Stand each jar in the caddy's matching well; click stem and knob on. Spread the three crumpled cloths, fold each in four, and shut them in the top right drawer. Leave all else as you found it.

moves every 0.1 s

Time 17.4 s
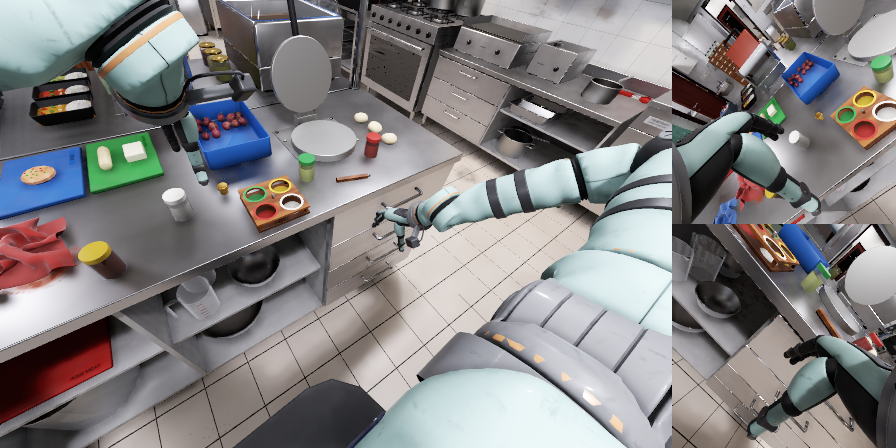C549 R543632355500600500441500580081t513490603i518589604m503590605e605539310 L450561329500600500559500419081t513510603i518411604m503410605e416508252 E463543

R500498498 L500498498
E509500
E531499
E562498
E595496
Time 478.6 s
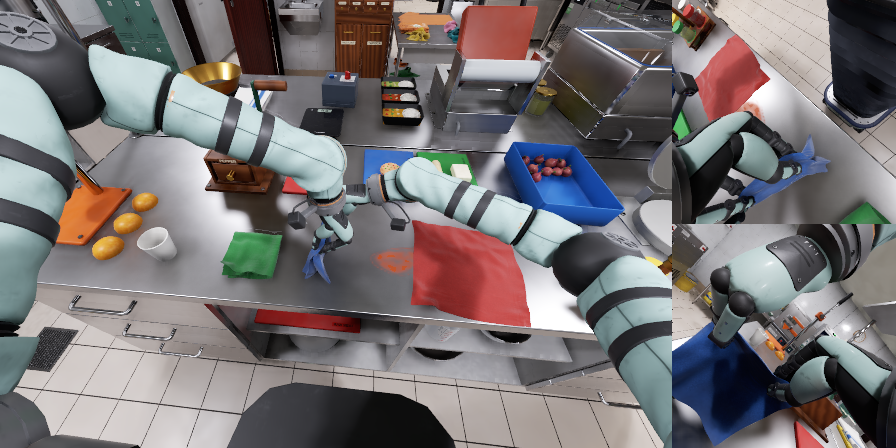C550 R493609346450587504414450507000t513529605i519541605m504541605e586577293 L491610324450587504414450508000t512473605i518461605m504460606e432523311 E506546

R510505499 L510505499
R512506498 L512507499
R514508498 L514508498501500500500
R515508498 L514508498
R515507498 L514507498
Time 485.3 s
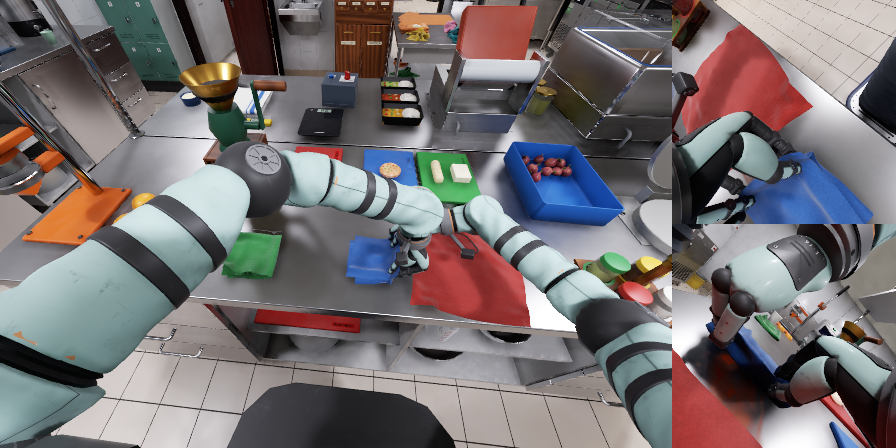C550 R536635346450587504414450507000t513529605i518542605m504542605e596594277 L534635325450587504414450507001t512472605i518460605m503458605e473551309 E506546

R499498499t500494500i499514500m500515500 Lt500504500i500484501m500485500
Rt500492500i500515499m500514500 Lt500507500i499484500m500485500
Rt500492500 Lt500508500i499488500
Rt500496500i500505500m500503500 Lt500504500i499495500m500497500
Lt500501500
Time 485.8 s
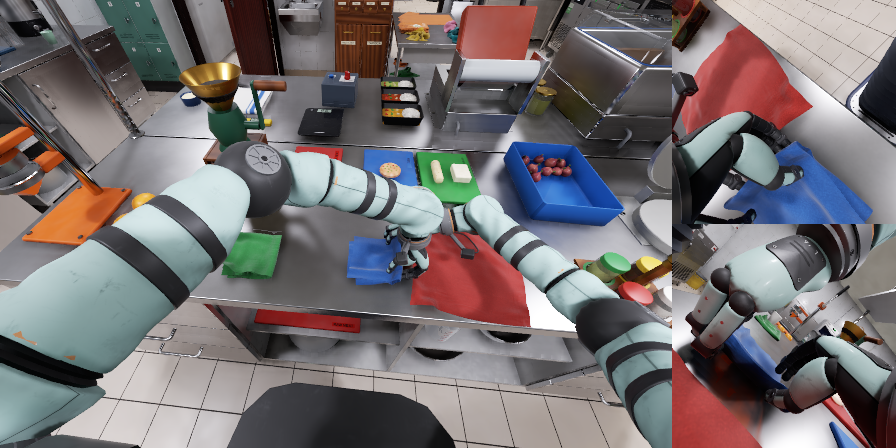C550 R536635346450587504414450507023t513522604i518557605m504557605e596594277 L534635325450587504414450507023t513479604i517443605m503443605e473551309 E506546

hold
Ri500499500 Li500501500
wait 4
R500494499500500499500t500494500i500506500m500506500 L499494498500500499500t500506500i500494500m500494500
R501488499500500496500t500489500i500512500m500512500 L500488498500500496500t500512500i500488500m500488500
R502479499499501492500t500488500i500512500m500512500 L499480498500499493500t500512500i500488500m500488500
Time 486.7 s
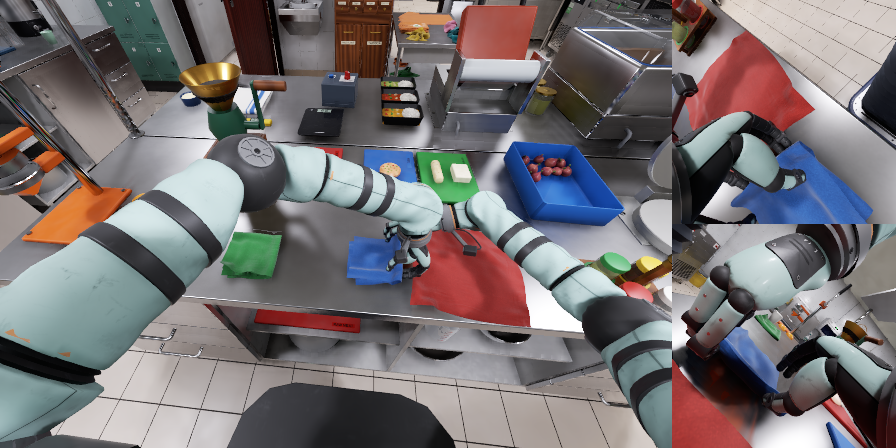C550 R537632346454589504412454508037t513515605i518564605m504565605e598592277 L534632324454589504412454507037t512485604i517436605m503436605e472550309 E506546

R502473499498503490500t500492500 L497475498500498490500
R501474498498508490500 L491475500501494489500
R499480497497513491500 L484479501501489490500e471476507
R498484497497515492500 L479484501501487491500e473476505
R498487496497516493500 L478487502502486492500
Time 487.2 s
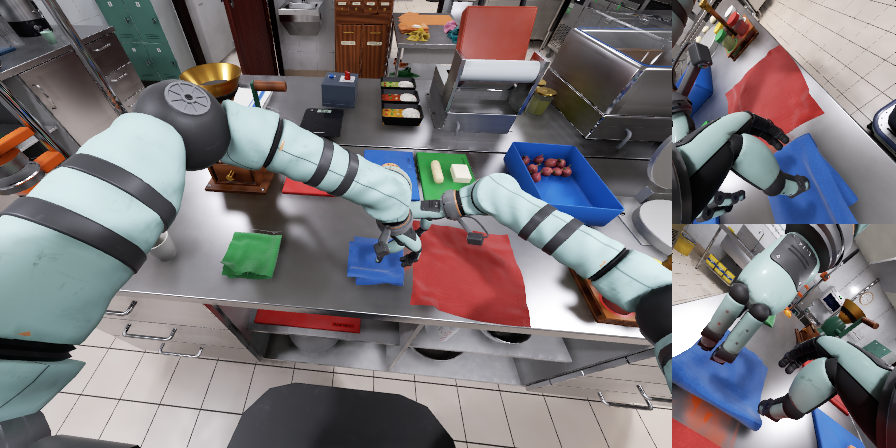C550 R538622346471596506409471528048t513509605i518569605m504570605e608581276 L528622325471596500405471491048t512491604i517431605m503430605e458537313 E506546

R497489496497516494500 L477489503502485493500
R496488496497516495500 L477489503502485493500
R496488497497516495500 L477489502502486492500
R497489496497517494500e505474505 L477489502502486492500
R497489496497517494500 L477489502502486493500
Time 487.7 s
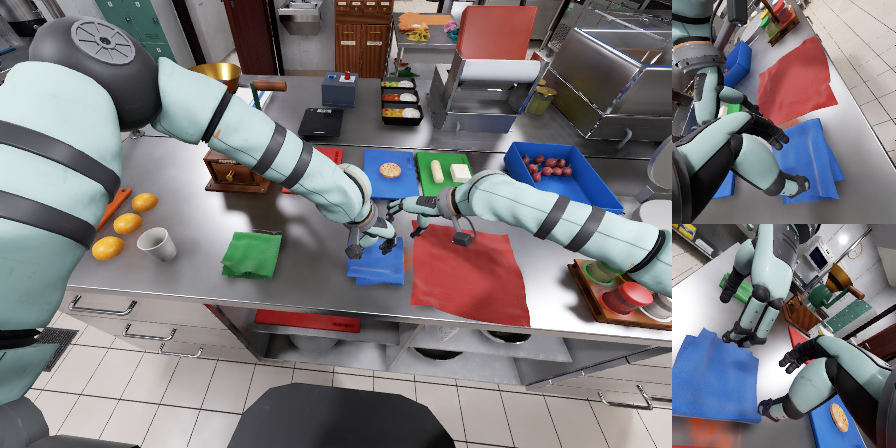C550 R537617344484598508420483557048t513509605i518569605m504570605e613569277 L517616327486599498408486464048t512491604i517431605m503430605e446524312 E506546

R496488496497516494500 L477489501502485493500
R496490496497516494500 L477491502502485493500
R496491497497517495500 L477491504502485493500
R496494496497518497500 L477492505502485494500
R495497494497518499500 L477494507501484496500
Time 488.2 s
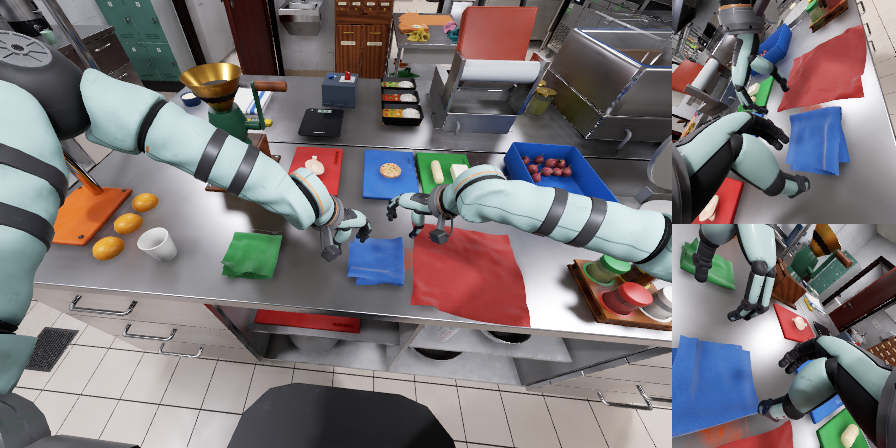C550 R536613343495600506438492578048t513509605i518569605m504570605e613563279 L506612329498600500419498441048t512491604i517431605m503430605e427526311 E506546

R495499493498518499500 L477496509501484498500
R496500493498518499500 L477498511501484499500
R496500493498518500500 L477499512500483500500
R495499493498518500500 L478499513500483500500e492500497
R496499494498518499500 L478500513500484500500e493500497
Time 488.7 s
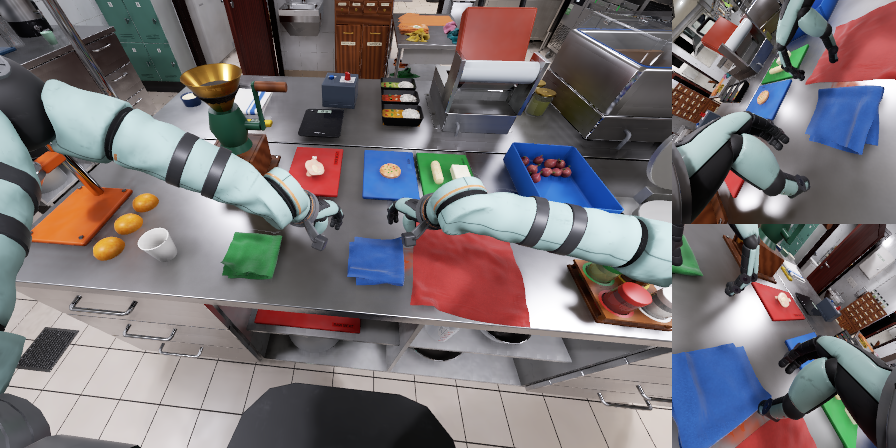C550 R534614339497600503471496596048t513509605i518569605m504570605e609566282 L493612337500600500444500417048t512491604i517431605m503430605e417529309 E506546

R495499493499518499500 L477500513500484500500e493501497
R495500493499518499500 L477500513500483500500
R495499494498517499500 L478499513501484501500
R497499494498516499500 L480499511501486501500
R497499494498513500500 L483499509500487500500
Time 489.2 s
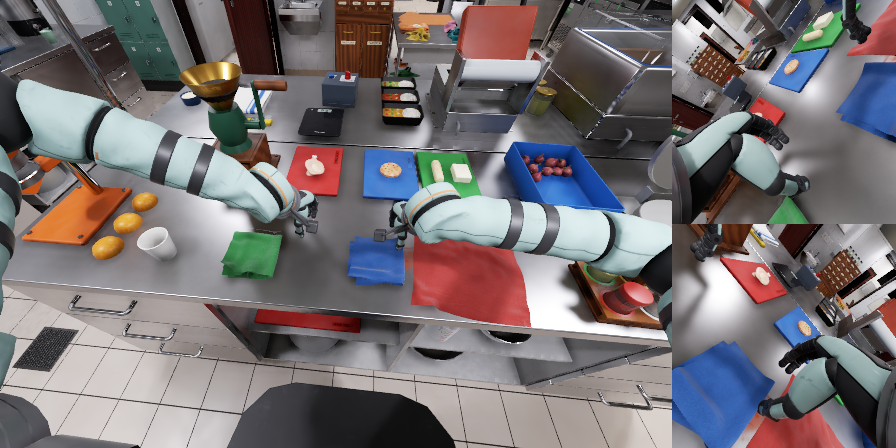C550 R532614336500600501502499600048t513509605i518569605m504570605e603566287 L481612344500600500470500404048t512491604i517431605m503430605e413528307 E506546

R498499495499509500500 L488499507500491500500
R499499497500506500500 L493499504500495501500
R499499498500503500500 L497499501500497500500
L500499499
hold
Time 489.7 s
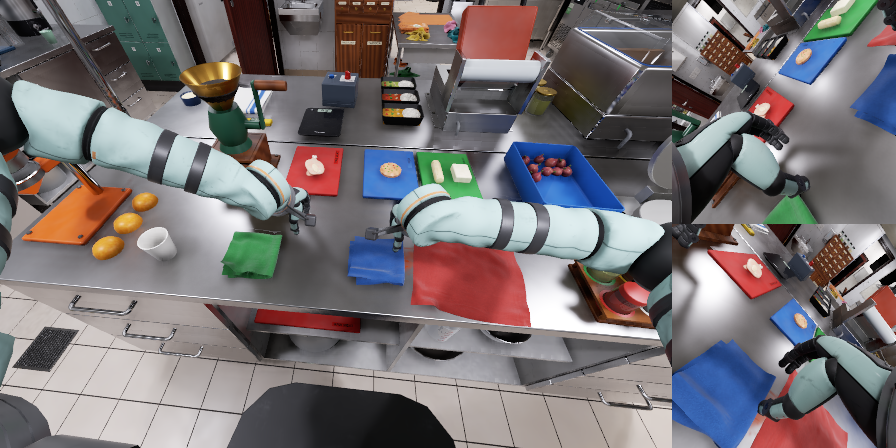C550 R531614335499600500510500599048t513509605i518569605m504570605e601566289 L478612346500600500478500402048t512491604i517431605m503430605e412528307 E506546

hold
hold
hold
R501499499
L501499499
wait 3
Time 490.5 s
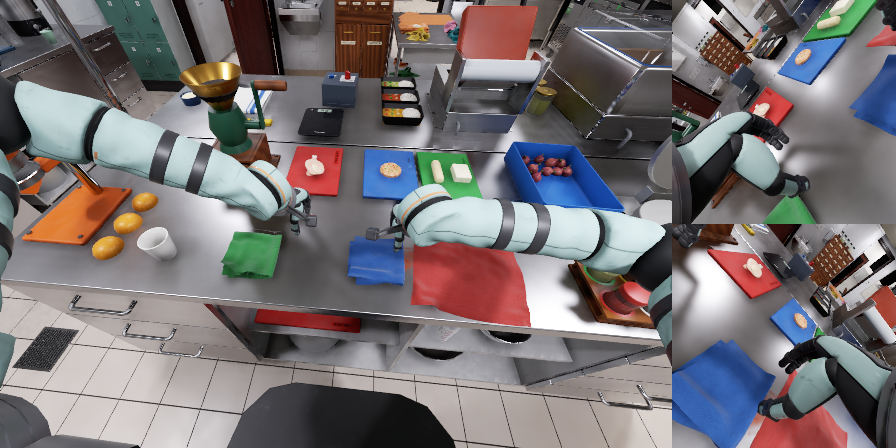C550 R531614335500600500510500600048t513509605i518569605m504570605e601566289 L479613346500600500478500402048t512491604i517431605m503430605e412528307 E506546

B500497500
B500489500
B500478500
B500467500
L507497498 B500456500
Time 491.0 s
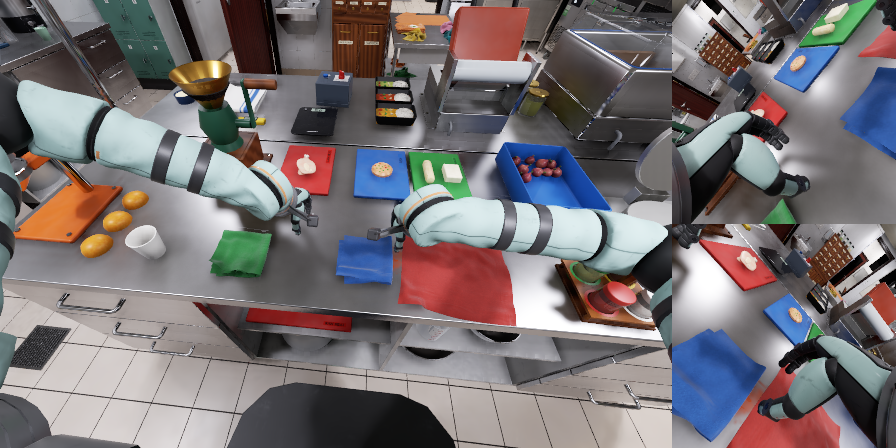C550 R533614335500600500510500599048t513509605i518569605m504570605e604566288 L480613346501600500478500402048t512491604i517431605m503430605e415528307 E506546

B500447501
B500441501
B500438500
B500436500
B500436501
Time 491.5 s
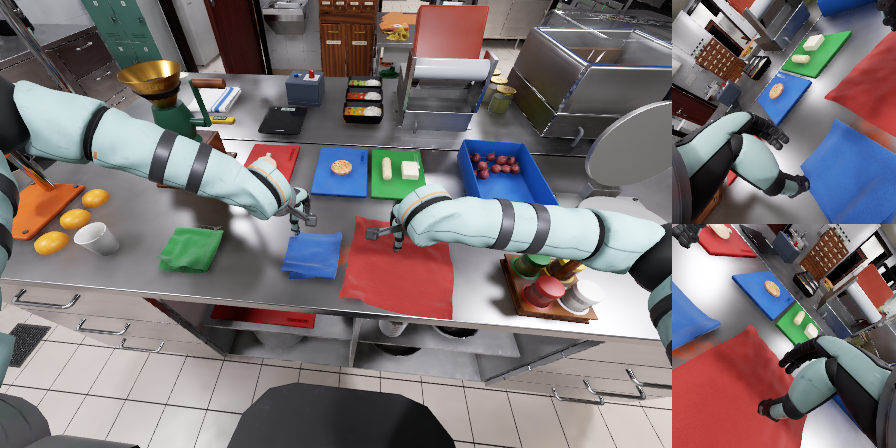C550 R531614335500600500510500600048t513509605i518569605m504570605e597566289 L479612346500600500478500402048t512491604i517431605m503430605e409528307 E506546

B500438501
B500443500
B500449500
B500458500
B500469500
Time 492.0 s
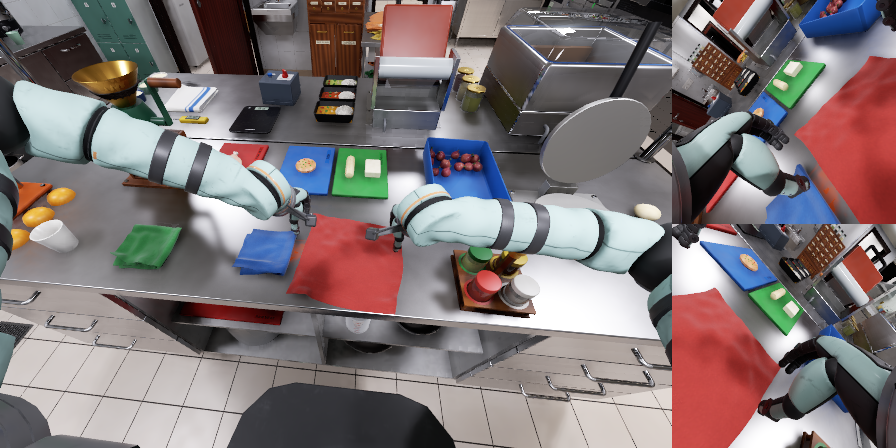C550 R530614335499600500510500600048t513509605i518569605m504570605e597566289 L478612346500600500478500402048t512491604i517431605m503430605e408528307 E506546

B500480500
B500491500
hold
hold
hold
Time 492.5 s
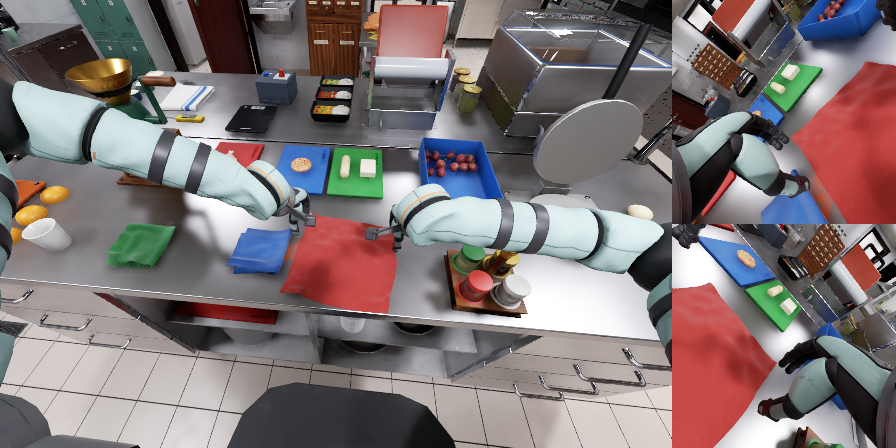C550 R532614335500600500510500600048t513509605i518569605m504570605e601566289 L479613346500600500478500402048t512491604i517431605m503430605e413528307 E506546

hold
hold
hold
hold
hold
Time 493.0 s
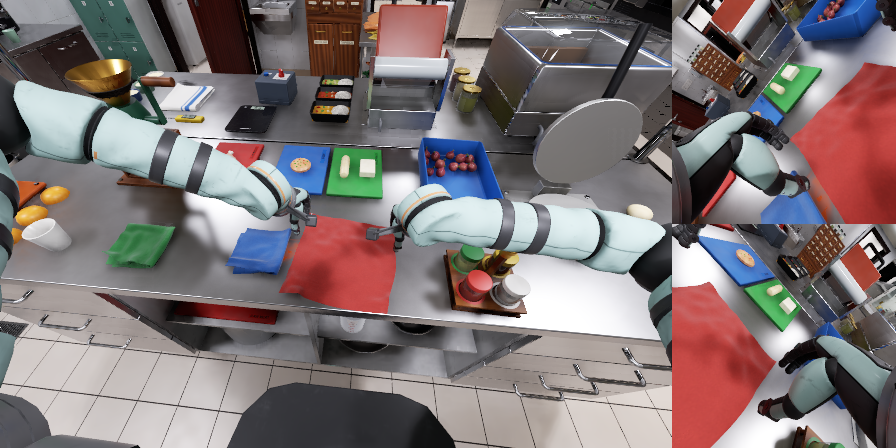C550 R531614335499600500510500600048t513509605i518569605m504570605e601566289 L479612346500600500478500402048t512491604i517431605m503430605e412528307 E506546

R499502499 L499502499
R500507499 L499507499
R500514499500501500500 L499515499
R500521499500502500500 L499522500
R500527499501503500500 L498529500501499500500
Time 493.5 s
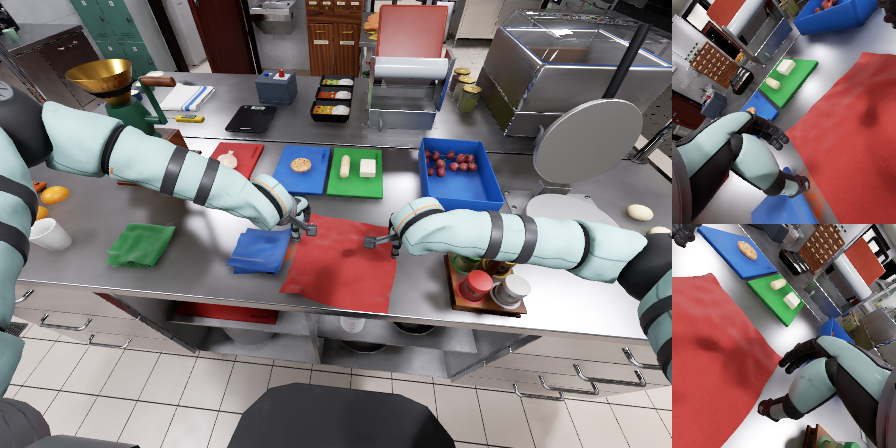C550 R531620336500600500511500599048t513509605i518569605m504570605e600571288 L478619346500600500478500402048t512491604i517431605m503430605e412533309 E506546

R499529499 L497532500
R499528499500502500500 L497530500
R500523500500502500500 L498525499e506519504
R500516499 L498517499
R500509499501501499500 L499510499
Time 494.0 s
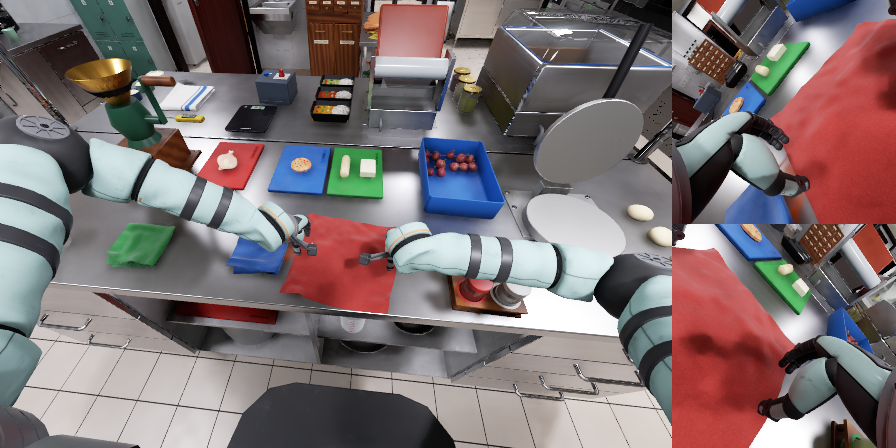C550 R531634336500600500515500599048t513509605i518569605m504570605e598579286 L477634346500600501479501402048t512491604i517431605m503430605e414545311 E506546

R500504499 L500504498
hold
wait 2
L501499499
R501500499500500501500 L501500500501499500500
R501501499 L501501500
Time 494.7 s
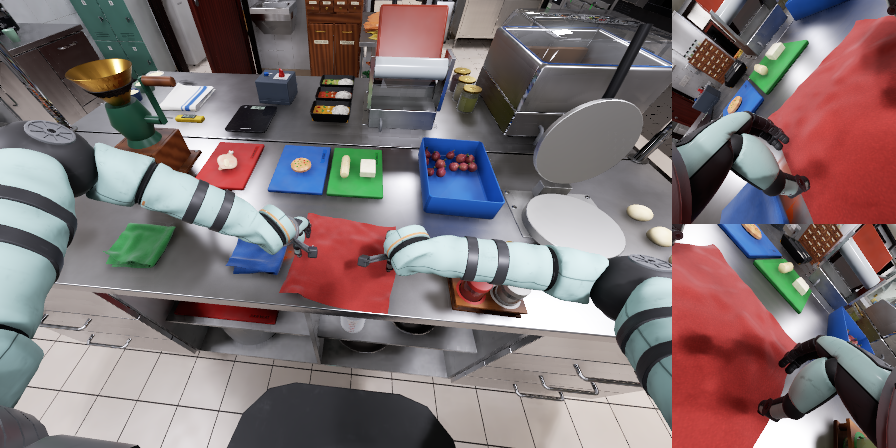C550 R531636336500600501516499599048t513509605i518569605m504570605e597580286 L477636346500600501479501402048t512491604i517431605m503430605e414546311 E506546

R501502499 L501502499
R501502498 L500503499
R500502499 L500502499
R500502499 L500502498
R500502499 L500502498
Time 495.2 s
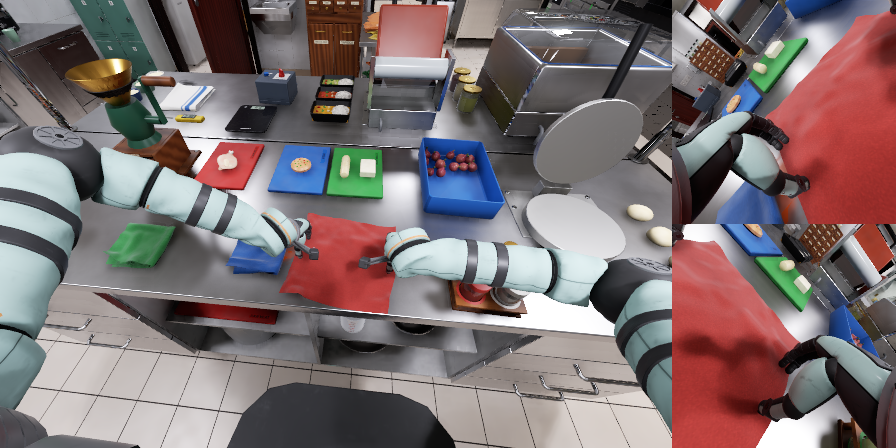C550 R532638336500600501516499599048t513509605i518569605m504570605e597581286 L477638346500600501480501402048t512491604i517431605m503430605e415548311 E506546

R500502499 L500502499
R500502499 L500502499
R500502499 L500503499
R500499499 L500499499
hold
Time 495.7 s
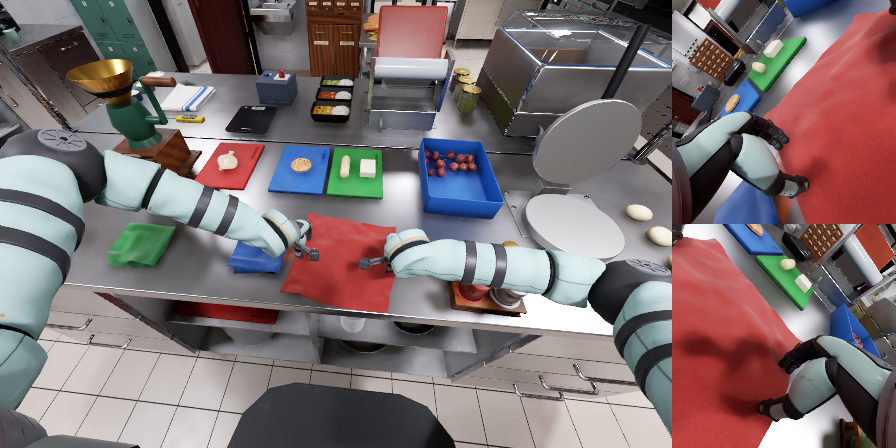C550 R532639336500600501516499599048t513509604i518569605m504570605e597582286 L477639347500600501480501402048t512491604i517431605m503430605e415549312 E506546

hold
Lt501500500
Rm500500501
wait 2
R500500499 L500500500t501499501
L500501500
R500501499 L500502499
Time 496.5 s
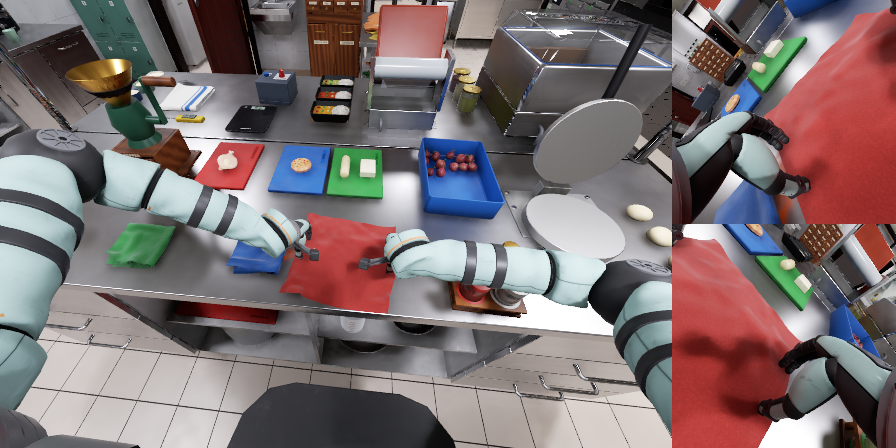C550 R532639336500600501516499599048t513509604i518569605m504570605e597582286 L477639347500600501480501402048t512492605i517431605m503431605e415549311 E506546

Rm499500500
R500502499 L500502499500500500500
hold
hold
Rt500505500i500495500m500495500 Lt501496500i500505500m500505500
R500501499
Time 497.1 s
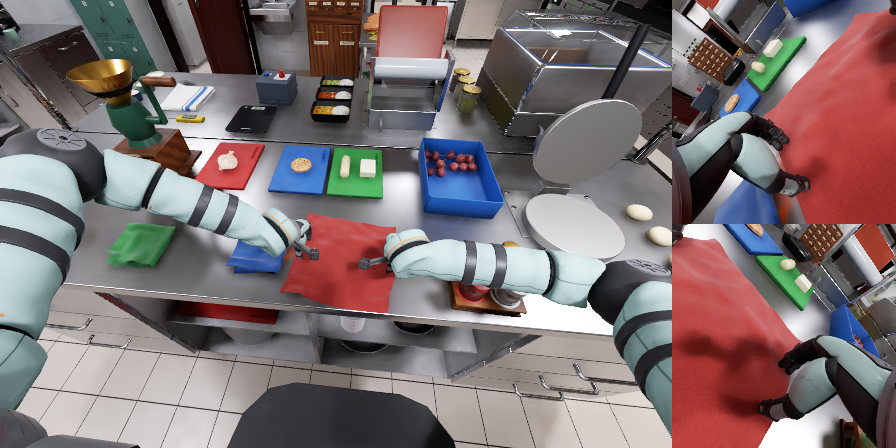C550 R532639336500600501516499599047t512509604i518569605m503569605e597582286 L478639347500600501479501402047t512491605i517431605m503431605e415549312 E506546

Ri500495500 Li500505500m500505500
Rt500505500i500495500m500495500 Li500505500m500505500
Rm500495500 L499503500i500505500m500505500
Rt500504500i500496500m500495500 Lt501495500i500505500m500505500
R500502500t500504500i500496500m500495500 L500502500i500504500m500505500
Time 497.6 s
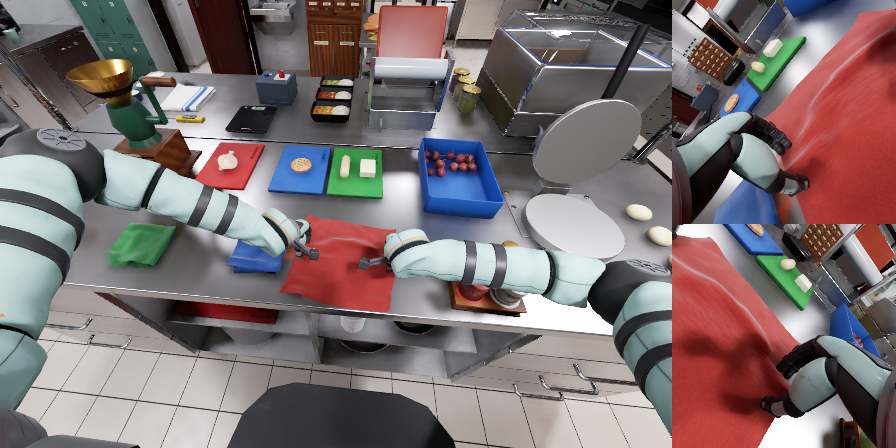C550 R531639336500600501516499599035t512514604i518561605m503561605e597582286 L477639347500600501479501402038t512490605i517440605m503439605e415549312 E506546

Rt500505500i500496500m500495500 Li500504500m500505500
Ri500496500m500496500 Lt500494500i500505500m500505500
Rt501505500i500496500m500496500 Lm500505500
Rt501505500i500496500m500496500 Lt500494500i500505500m500505500
R501501500t501505500i500496500m500496500 Lt501493500i500505500m500505500
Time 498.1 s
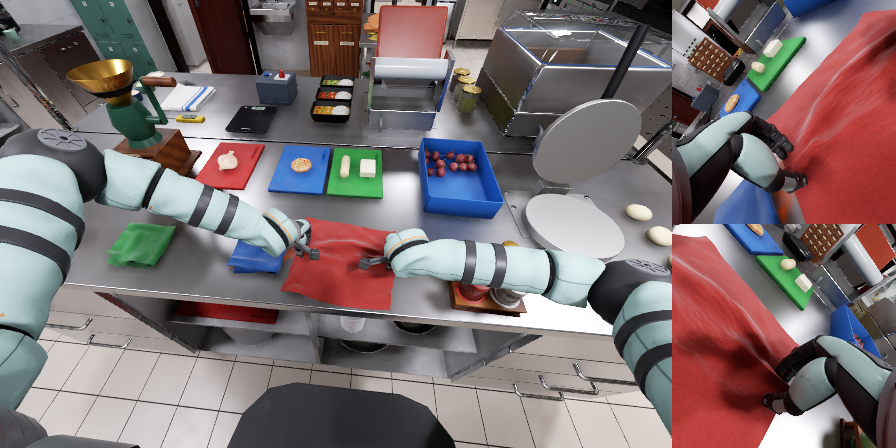C550 R531639336500600501516499599025t512517605i518555605m503555605e597582286 L478639347500600501480501402027t512486605i517446605m503447605e415549312 E506546

Rt501505500i500496500m500496500 Lt501493500i501505500m500505500
R500502500t500505500i500496500m500496500 Lt501492500i501505500m500505500
Rt500505500i500496500m500496500 Lt501493500i500505500m500505500
Rt500506500i500496500m500496500 Lt501492500i500505500m500505500
Rt501506500i500495500m500496500 Lt500492499i500505500m500505500
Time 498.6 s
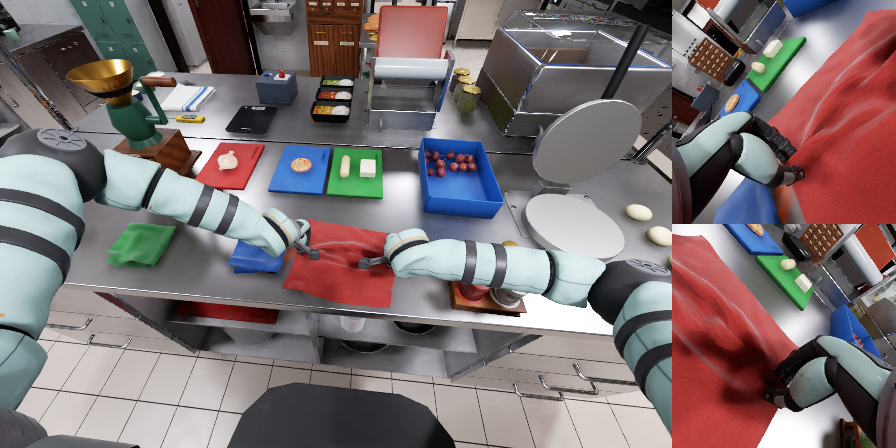C550 R532639336500600501516499599012t512524605i518548605m503548605e597582286 L478639347500600501479501402011t512478605i518454606m503455605e415549312 E506546

Rt501506500i500495500m500496500 Lt500492500i500506500m500505500
Rt501505500i500495500m500495500 Lt500492500i500506499m500506500
Rt500505500i500495500m500495500 L499502500t500494500i500505499m500505500
R500501499t500505500i500495499m500495500 Lt501493500i500504499
Rt500506500i500495499m500495500 Lt501494498i499502499m500502499
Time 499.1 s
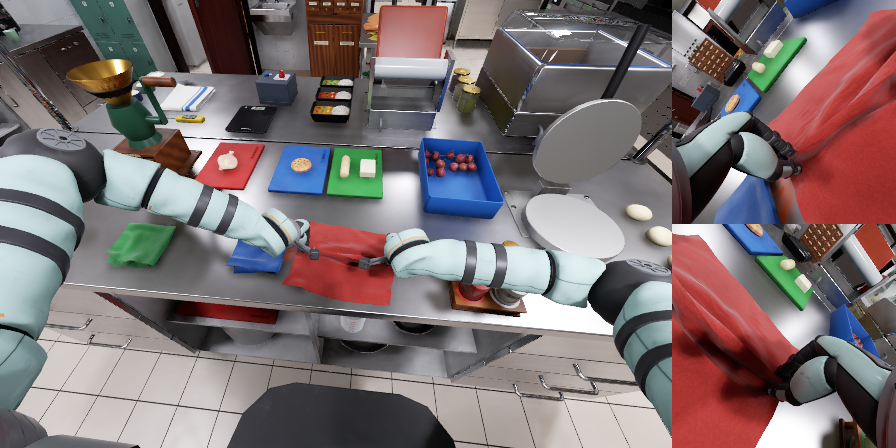C550 R531639336500600501516499599000t513529605i518542605m503542606e597582286 L478638347500600501479501402000t512472606i518459605m503460606e415549312 E506546

R500502500t500507500m501495500 Lt501488497i499506498m500504498
Rt500506498m501498499 Lt501485495i499508496m501506497
Rt501512496i499493497m501496498
Rt501515495i499491496m500495497 Li498508497
Lm500505498
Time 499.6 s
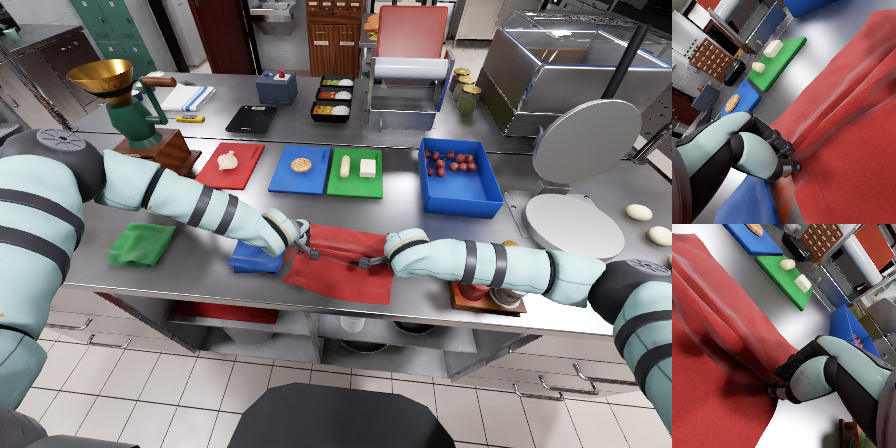C550 R532639336500600501516499599000t513530605i518541605m503540606e597582286 L477639347500600501479501402000t513471605i518459605m504461606e415549312 E506546

hold
hold
R500501499
hold
R500502500
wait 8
R500499500t501519493i498489495m501494497 L499500500t502481494i499511496m500506497
R500496500t501521492i497488494 L499497500t502479493i499512495
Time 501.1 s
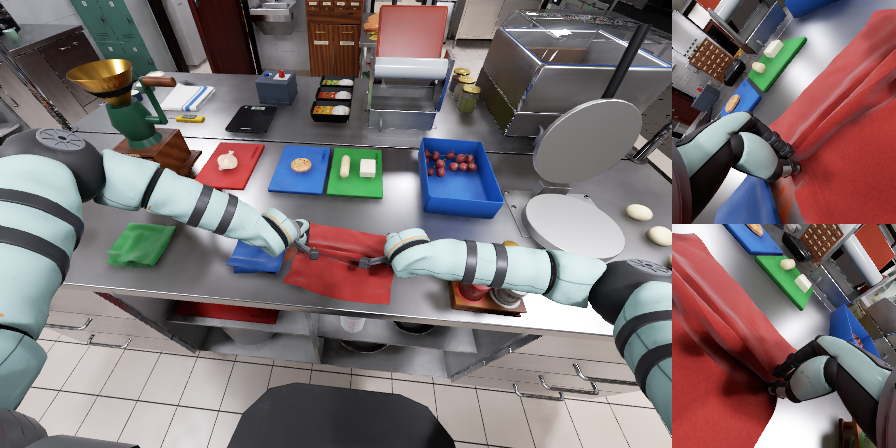C550 R532638336500600501516499599000t514531605i522540605m503539605e597582286 L477638347500600501480501402000t513472605i519461605m503462606e415549312 E506546

R499490500500499500500i496488495 L500491500m501506496
R499483500m502494497 L500484499t502479492
R500478501502500499500 L500478499502500500500
R500476502504499499500m501494497 L500476500504499499500t501479492
R501477505507499499500 L501477502507498498500
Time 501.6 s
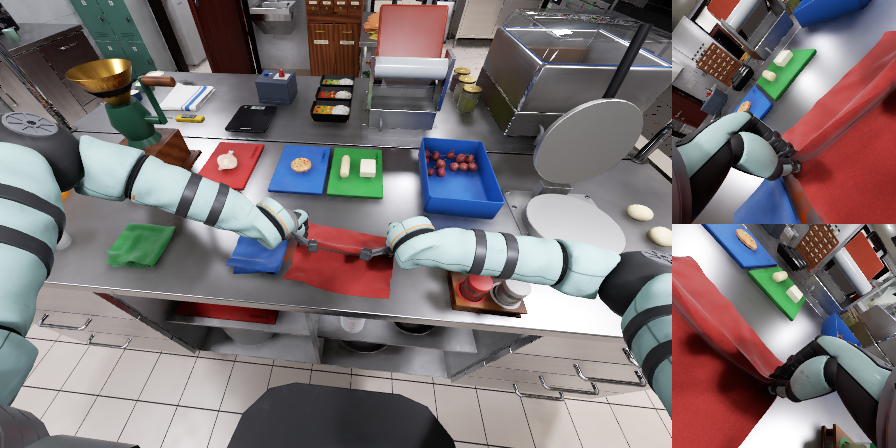C550 R532629337501600505514495599000t514531605i520540605m504539605e598578287 L477629347501600505481506402000t514471605i519460605m506461606e413544310 E506546

R501478508510499499500 L501478505510498498500e496493498
R501479510512498498500i497488494 L500479506511498499500
R501479510512498498500 L501479506511498499500
R501479510512499499500e502493501 L501480505512498498500
R501480509512499499500 L500480505512498498500
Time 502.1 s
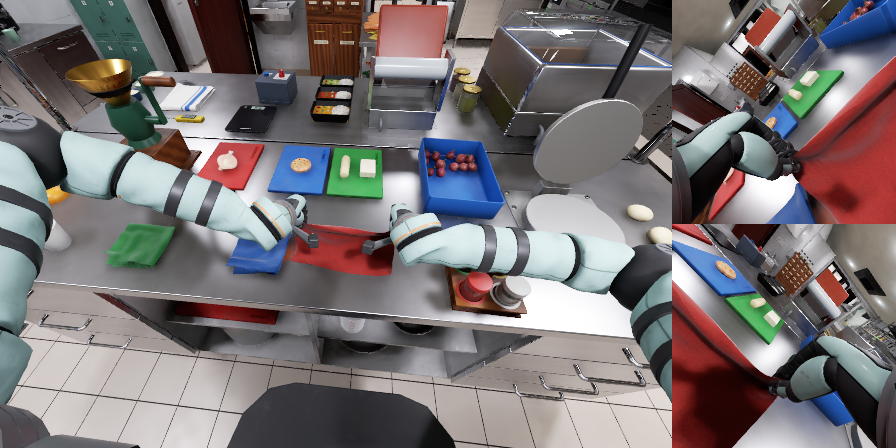C550 R532618344503596526511473596000t513532605i516542605m503539605e600575287 L478618351504596526485527405000t514471605i519460605m506461606e410542309 E506546

R501480509512498499500 L500480505512498498500
R501480509512498499500 L501480505512498498500
R501482509511498498500 L501482505511498498500
R501484507509499498500 L501485504509498499500
R501488505506499499500 L500488503506499499500e503497501
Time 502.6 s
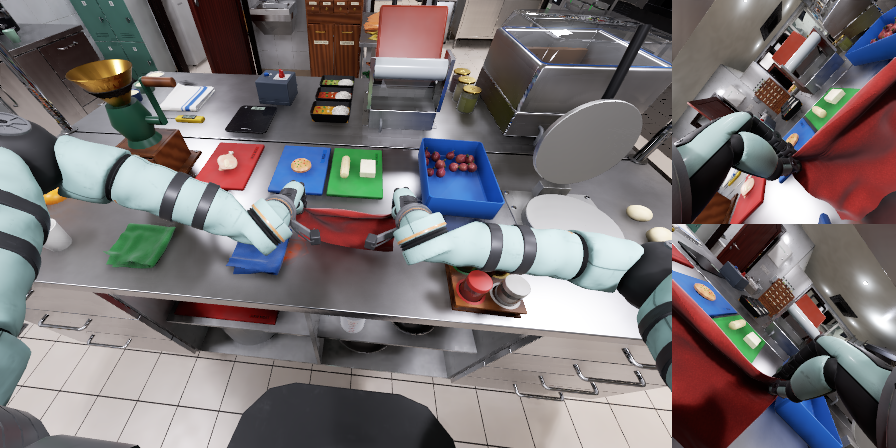C550 R533609349504590543508456590000t513532605i516541605m503539605e601573287 L478609355505590543489544411000t514471605i519460605m506461606e409543308 E506546

R500493502504499500500 L500492501504500499500e503497501
R500496500e500497501 Le501501500
hold
R500499499
hold
